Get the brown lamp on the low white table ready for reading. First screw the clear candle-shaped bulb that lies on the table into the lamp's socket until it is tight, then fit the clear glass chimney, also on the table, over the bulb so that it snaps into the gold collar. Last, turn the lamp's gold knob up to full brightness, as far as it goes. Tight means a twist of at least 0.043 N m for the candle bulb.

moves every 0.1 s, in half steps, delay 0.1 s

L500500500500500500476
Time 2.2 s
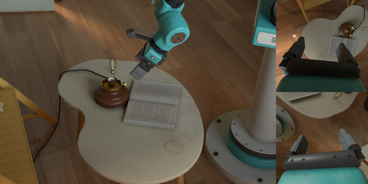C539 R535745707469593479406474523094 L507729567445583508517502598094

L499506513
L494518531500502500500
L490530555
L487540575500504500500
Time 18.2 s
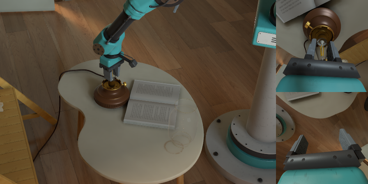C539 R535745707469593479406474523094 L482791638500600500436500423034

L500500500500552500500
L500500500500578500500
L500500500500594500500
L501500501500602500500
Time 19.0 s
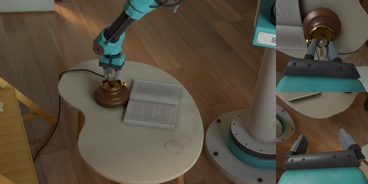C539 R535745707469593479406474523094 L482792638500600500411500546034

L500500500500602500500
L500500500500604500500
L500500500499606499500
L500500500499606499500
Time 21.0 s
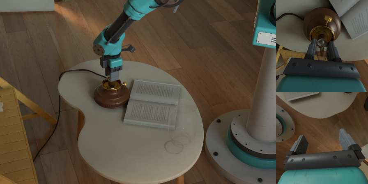C539 R535745707469593479406474523094 L483792638500600500526500404034

L500500500500582500500
L500500500500552500500
L500500500500520500500
hold
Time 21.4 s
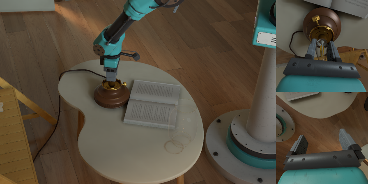C539 R535745707469593479406474523094 L483792638500600500485500401034

hold
L500500500500500500509
hold
hold
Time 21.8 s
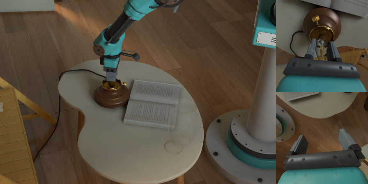C539 R535745707469593479406474523094 L483792638500600500485500401043

hold
L500500500500490500500
L500500500500464500500
L500500500500434500500
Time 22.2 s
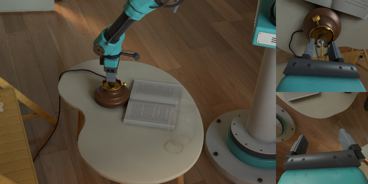C539 R535745707469593479406474523094 L483792638500600500498500400043

L500500500500412500500
L500500500500400500500
L500500500500396500500
L500500500501396501500
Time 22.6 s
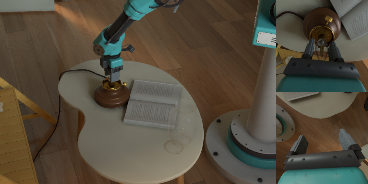C539 R535745707469593479406474523094 L483792638500600500564500423043

L500500500501394501500
L500500500500396500500
L500500500500398500500
L500500500500396500500
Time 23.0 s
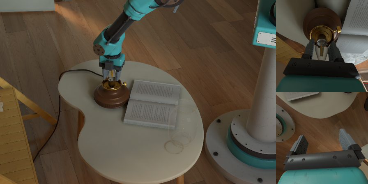C539 R535745707469593479406474523094 L483792638500600500600500492043

L500500500500394500500
L500500500501396501500
L500500500501398501500
L500500500500398500500
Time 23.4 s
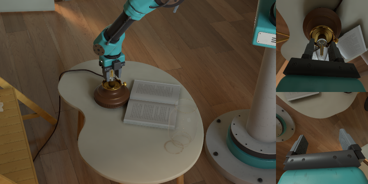C539 R535745707469593479406474523094 L483792638500600500575500566043

L500500500500396500500
L500500500500394500500
L500500500500394500500
L500500500501396501500
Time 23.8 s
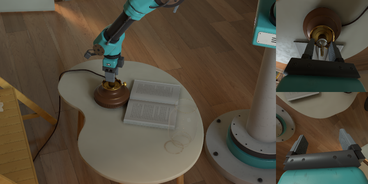C539 R535745707469593479406474523094 L483792638500600500506500600043

L500500500501396501500
L500500500500396500500
L500500500500396500500
L500500500500398500500
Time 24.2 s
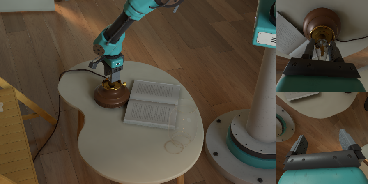C539 R535745707469593479406474523094 L483792638500600500432500574043

L500500500500396500500
L500500500500396500500
L500500500501396501500
L500500500501396501500
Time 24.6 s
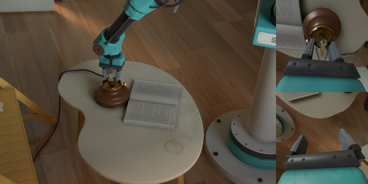C539 R535745707469593479406474523094 L483792638500600500400500504043

L500500500500394500500
L500500500500398500500
L500500500500412500500
L500500500500432500500
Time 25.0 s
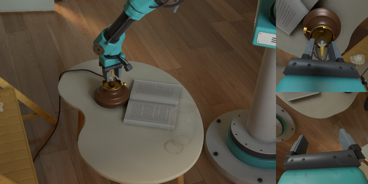C539 R535745707469593479406474523094 L483792638500600500424500434043

L500500500500464500500
hold
hold
L500500500501500501497
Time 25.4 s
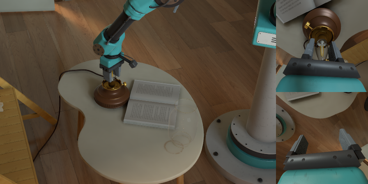C539 R535745707469593479406474523094 L483792638500600499436500423043

hold
hold
L500500500500502500497
hold
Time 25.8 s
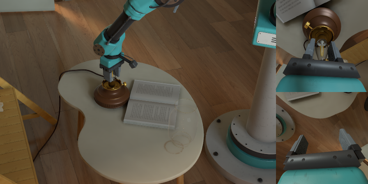C539 R535745707469593479406474523094 L483792638499600500436500423037

L500500500500500500497
hold
L500500500500500500497
hold
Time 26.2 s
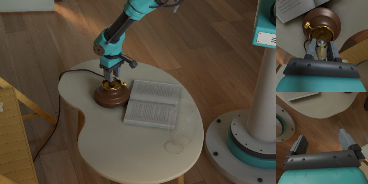C539 R535745707469593479406474523094 L483792638499600500436500423034

hold
hold
L500500500499520499500
L500500500499550499500
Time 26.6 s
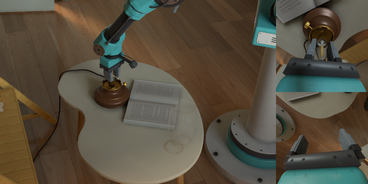C539 R535745707469593479406474523094 L483792638500600500431500428034

L500500500500572500500
L500500500500588500500
L500500500499596499500
L500500500499598499500
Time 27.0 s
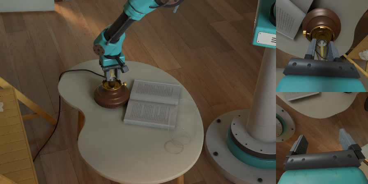C539 R535745707469593479406474523094 L482792638500600500401500483034

L501500501500596500500
L501500501500598500500
L500500500499596499500
L500500500499598499500
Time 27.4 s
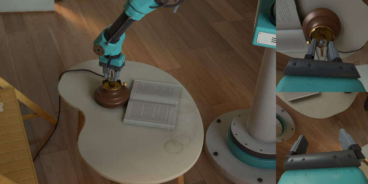C539 R535745707469593479406474523094 L482792638500600500416500554034

L500500500499596499500
L500500500499596499500
L500500500499596499500
L500500500499598499500
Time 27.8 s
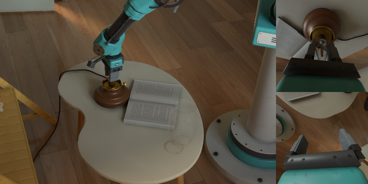C539 R535745707469593479406474523094 L482792638500600500483500599034

L501500499499588499500
L501500499500574500500
L500500500500562500500
L500500500497554500500
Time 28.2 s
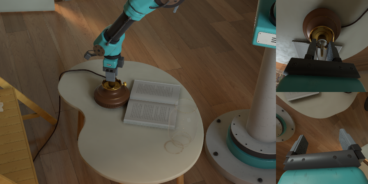C539 R535745707469593479406474523094 L482792638500600500537500593034

L500500500497544500500
L500500500500536500500
L500500500500530500500
L500500500500522500496
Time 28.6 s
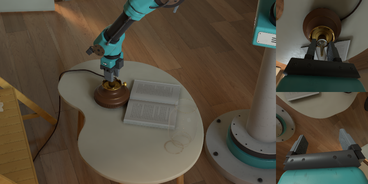C539 R535745707469593479406474523094 L483792638500600500559500581034

L500500500500514500508
hold
hold
hold
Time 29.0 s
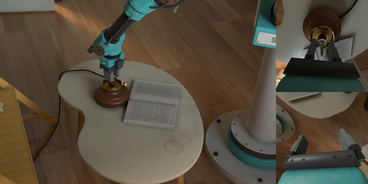C539 R535745707469593479406474523094 L483792638500600500562500578033

hold
L500500500500516500500
L500500500500532500500
L500500500500536500500
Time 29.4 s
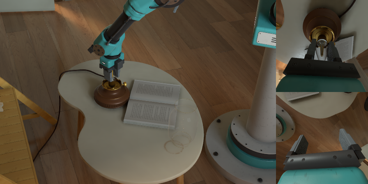C539 R535745707469593479406474523094 L483792638500600500571500571034

L500500500499536499500
L500500500500530500500
L500500500500522500500
L500500500500512500500
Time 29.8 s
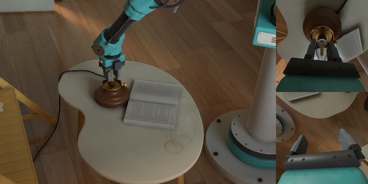C539 R535745707469593479406474523094 L483792638500600500584500554034

hold
L500500500500502500500
hold
L500500500500502500540
